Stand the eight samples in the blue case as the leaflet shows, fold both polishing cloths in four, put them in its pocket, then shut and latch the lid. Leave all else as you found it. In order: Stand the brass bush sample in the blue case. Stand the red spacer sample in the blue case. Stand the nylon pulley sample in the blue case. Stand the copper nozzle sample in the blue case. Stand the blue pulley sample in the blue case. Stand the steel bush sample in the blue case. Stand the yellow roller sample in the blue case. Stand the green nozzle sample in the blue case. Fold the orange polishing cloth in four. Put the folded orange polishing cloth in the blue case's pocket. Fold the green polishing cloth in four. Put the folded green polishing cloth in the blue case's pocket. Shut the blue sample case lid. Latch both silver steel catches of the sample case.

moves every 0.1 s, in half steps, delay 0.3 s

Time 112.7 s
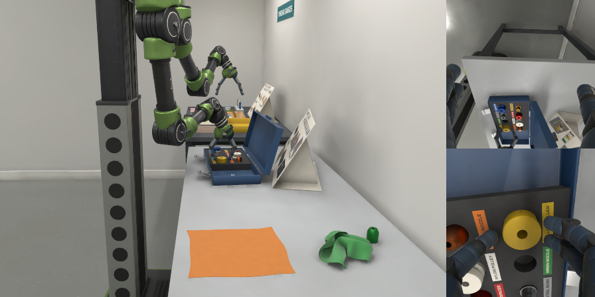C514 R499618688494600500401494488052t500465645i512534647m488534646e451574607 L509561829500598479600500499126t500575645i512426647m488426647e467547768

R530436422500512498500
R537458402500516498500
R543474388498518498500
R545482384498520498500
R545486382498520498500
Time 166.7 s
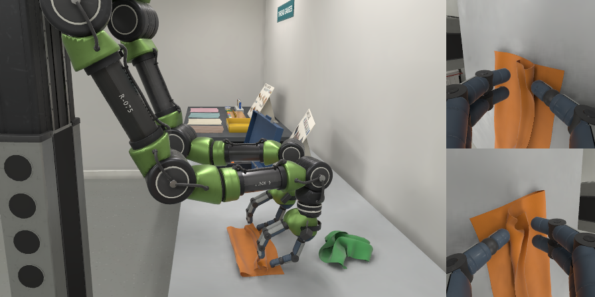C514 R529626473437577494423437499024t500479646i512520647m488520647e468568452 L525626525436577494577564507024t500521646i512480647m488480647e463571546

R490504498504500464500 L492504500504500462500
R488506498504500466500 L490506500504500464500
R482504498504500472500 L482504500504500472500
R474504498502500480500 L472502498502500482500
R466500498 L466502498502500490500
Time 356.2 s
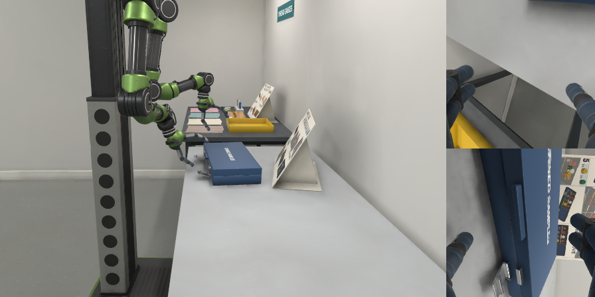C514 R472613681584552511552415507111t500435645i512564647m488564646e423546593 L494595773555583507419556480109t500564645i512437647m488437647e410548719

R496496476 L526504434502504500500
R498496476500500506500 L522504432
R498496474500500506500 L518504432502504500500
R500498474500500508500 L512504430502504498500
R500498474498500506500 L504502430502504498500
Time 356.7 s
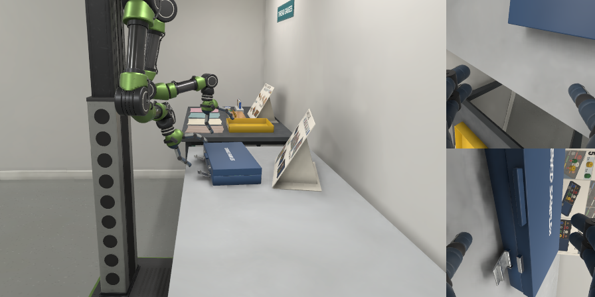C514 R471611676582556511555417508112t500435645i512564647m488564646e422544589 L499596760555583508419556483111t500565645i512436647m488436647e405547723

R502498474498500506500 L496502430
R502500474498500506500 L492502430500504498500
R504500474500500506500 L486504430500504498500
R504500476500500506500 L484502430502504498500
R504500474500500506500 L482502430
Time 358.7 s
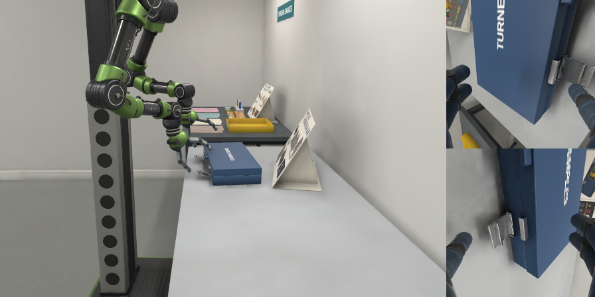C514 R475614656572569509568427509112t500435645i512564647m488564646e401538584 L475603718565575509425566490111t500565645i512436647m488436647e386534767

R516514490498500502500 L490556498
R516514490 L502554500500500496500
R512510492500500502500 L506542500500500496500
R508506494 L506530500
hold
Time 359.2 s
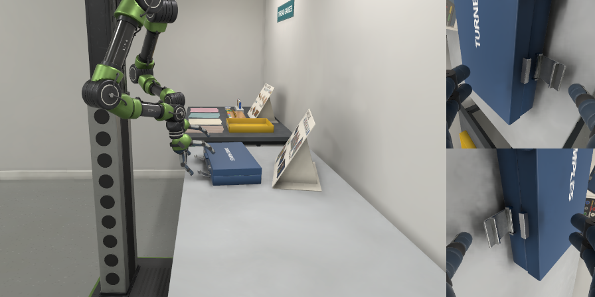C514 R478616654571570509569429510112t500435645i512564647m488564646e397539589 L470613717569572509429570490111t500565645i512436647m488436647e393532777

hold
hold
hold
hold
L500500500
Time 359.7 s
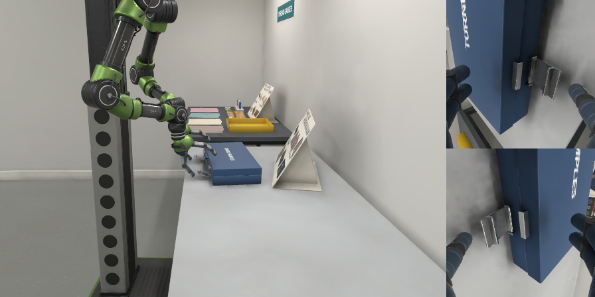C514 R479617653570570509570429509112t500435645i512564647m488564646e395539590 L471617717570571509430571491111t500565645i512436647m488436647e393533776

hold
R502500500 L502500502
hold
hold
L500500500
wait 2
R502500500 L502500500
R504500500 L504500500
R510502502 L510502502
R514502502 L514502502
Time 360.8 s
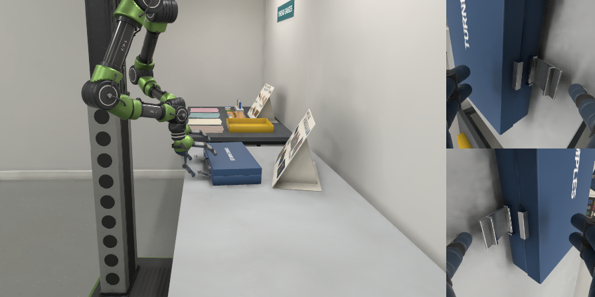C514 R479617653570570509570429509112t500435645i512564647m488564646e395539591 L471617717570571509430571491111t500565645i512436647m488436647e393533775

R518502502 L518502502
R518502502 L520502502
R520500502 L520500502
R520498502 L520498502
R518494502 L516494502
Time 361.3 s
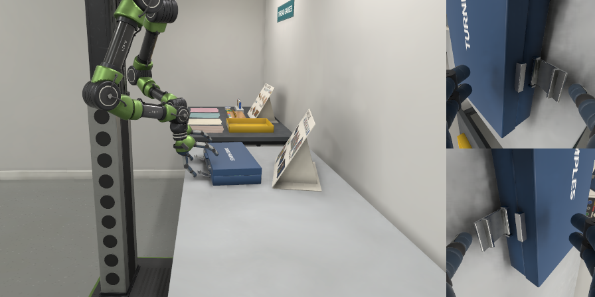C514 R481618653570571509570429509112t500435645i512564647m488564646e395540593 L473618718570571509430571491111t500565645i512436647m488436647e390534771

R516490502 L514490502
R514486502t500502501 L512486502t500499501
R510482502 L510484502t500498501
R508482502t500503501 L510482502
R508482502 L508480500t500497501
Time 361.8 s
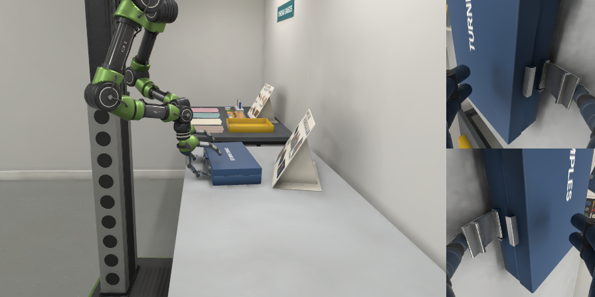C514 R485617653570571509570429509114t500433645i512564647m488564646e396541596 L476617718570571509430571491113t500566645i512436647m488436647e388535767

R508482500 L508482500
R508480502 L508482500
R508482502t500502500 L510482502t500498501
R510482502 L510482502
R512484500 L510484502
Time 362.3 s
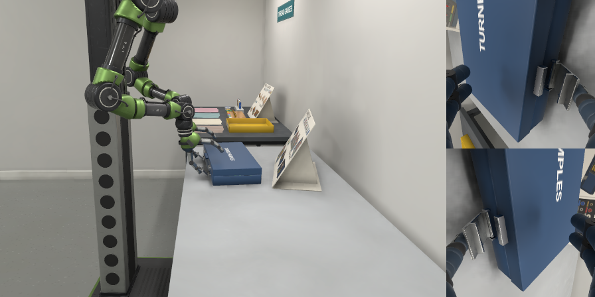C514 R487613654570570509570429509112t500435646i512564647m488564646e395541597 L478613718570571509430571491112t500565646i512436647m488436647e387535765

R514484502 L512484502
R514486502 L514484502
R514486502 L516486502t500499500
R516488502 L516488502
R516490502t500501501 L516490502
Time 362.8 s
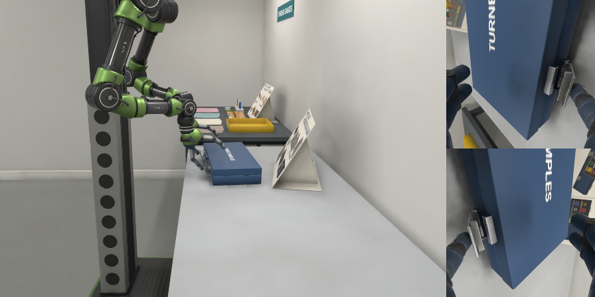C514 R489610654570570509570429509111t500435645i512564647m488564646e396542598 L480610719570571509430571491111t500565646i512436647m488436647e386535763

R514492502t500500501 L514492502
R510494500t500499500 L510494500t500501500
L506496500
hold
Lt500499500
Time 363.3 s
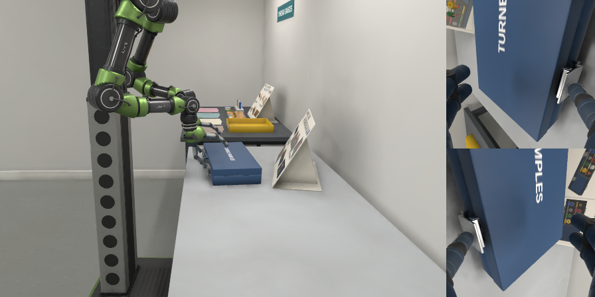C514 R491608655570571509570429509112t500435646i512564647m488564646e396543601 L483608719570571509430571491111t500565646i512436647m488436647e385536760

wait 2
R502500500 L502500500t500498500
Rt500502500
R504500502 L504500500
Rt500503501 Lt500497500
L504500500
Rt500504501
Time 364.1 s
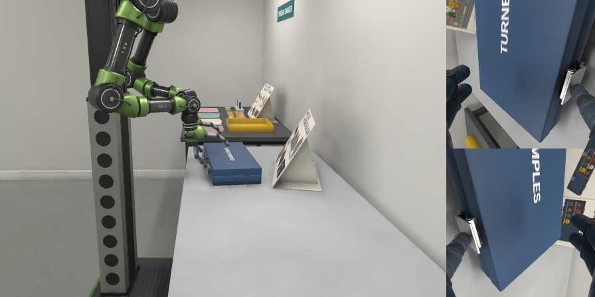C514 R492607655570571509570429509113t500433645i512564647m488564646e397543601 L484608719570571509430571491113t500567645i512436647m488436647e385536759

Lt500496501
hold
R504500500t500504501 Lt500496502
Rt500505501
Lt500495502
Rt500505502
R502500500t500505502
R498498500t500506502 L498500500
R494498498 L494498498t500495502
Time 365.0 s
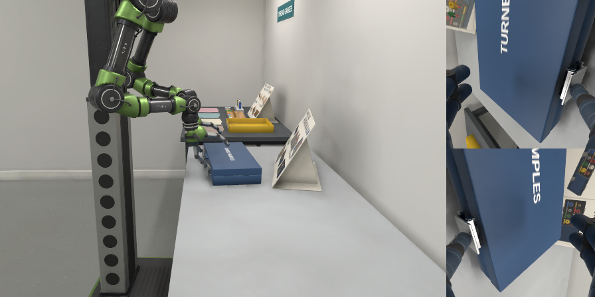C514 R492607655570571509570429509113t500434645i512564647m488564646e397543601 L484608719570571509430570490113t500566645i512436647m488436647e385537759

R486498498 L486496498
R480496498 L480494498t500495501
R476492496 L476492498t500497500
R474488496t500499500 L474490496t500501499
R474486496t500496499 L474486496t500504499
R476484496 L476484496
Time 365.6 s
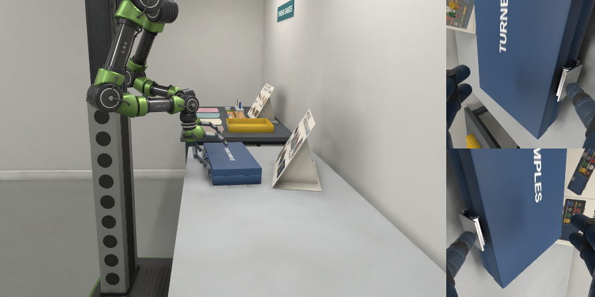C514 R490607654570571509570429509108t500439647i512564647m488564646e395542599 L481607719570571509430571491107t500561647i512436647m488436647e385535762

R480486496 L480486496
R484490496 L484490498
R490492498 L490494498
hold
R498498500 L498498500
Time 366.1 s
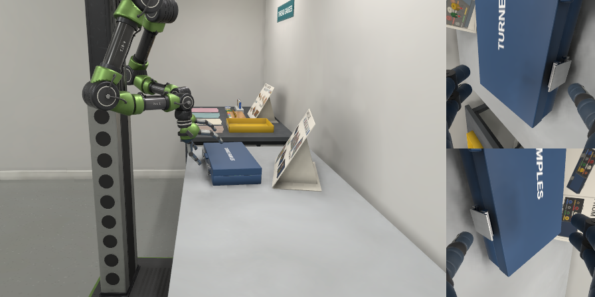C514 R485604654570570509570429509111t500435646i512564647m488564646e394540594 L477604718570571509430571491111t500564646i512436647m488436647e386533769

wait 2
R500496498t500491500i500509500m500509500 L500494500t500509500i500491500m500491500
R500490498t500490500i500510500m500510500 L500488500t500511500i500490500m500490500
R498478494 L498478502
R498468490m500503500 L496468502
R498456488 L496456504
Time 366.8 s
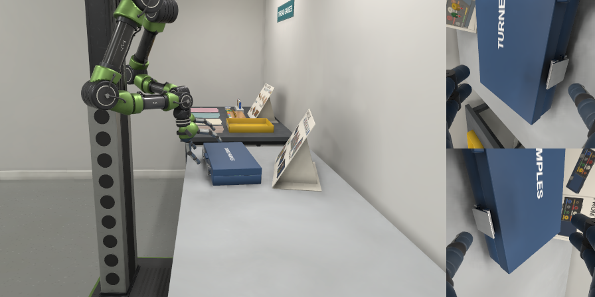C514 R484603653570570509570429509126t500428646i512571647m488571646e393539594 L476603718570571509430571491126t500572646i512429647m488428647e386532770

R498450486 L496450504
R498444486 L496444506
R498442484 L494444506
R498442484 L494442506
R498444484 L496444506
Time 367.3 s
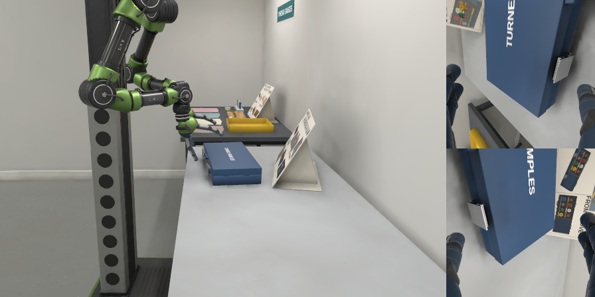C514 R484596652570571509570429509126t500425646i512574647m488574646e390538593 L475596719570571509430571491126t500576646i512426646m488426646e384531771

R500446484 L496446504
R500452486 L496452504
R500462490 L498464504
R500476492 L498474502
R500486496
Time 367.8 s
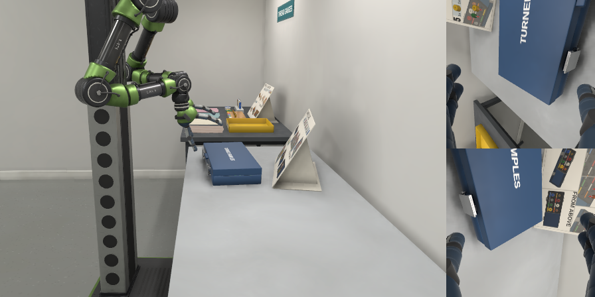C514 R483584648570571509570429509126t500425646i512574647m488574646e387537594 L474585720570571509430571491126t500576646i512426646m488426647e382529772

hold
hold
hold
hold
hold
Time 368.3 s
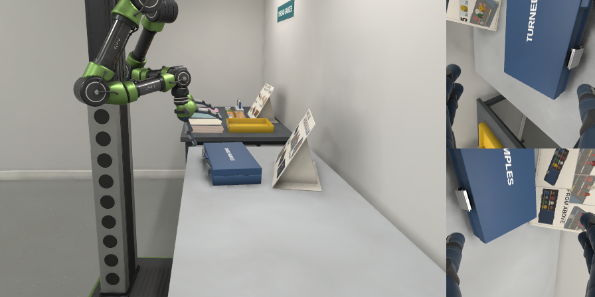C514 R483580647570571509570429509126t500425646i512574647m488574646e386536595 L474580720570571509430571491126t500576646i512426646m488426647e382529773

hold
hold
hold
hold
hold
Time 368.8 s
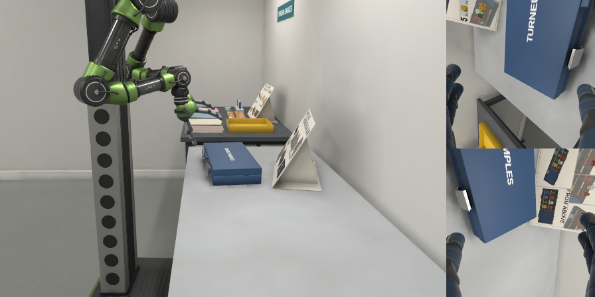C514 R483580647570570509570429509126t500425646i512574647m488574646e386536595 L474580720570571509430571491126t500576646i512426646m488426647e382529773

hold
hold
hold
hold
hold
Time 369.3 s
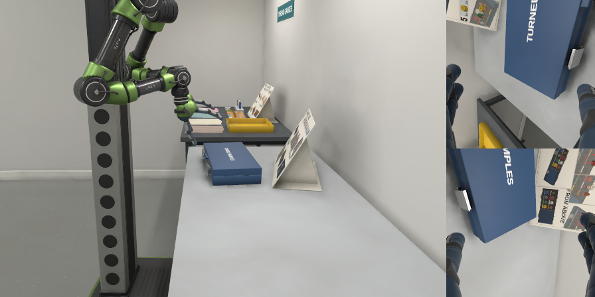C514 R483580647570570509570429509126t500425646i512574647m488574646e386536595 L474580720570571509430571491126t500576646i512426646m488426647e382529773

done
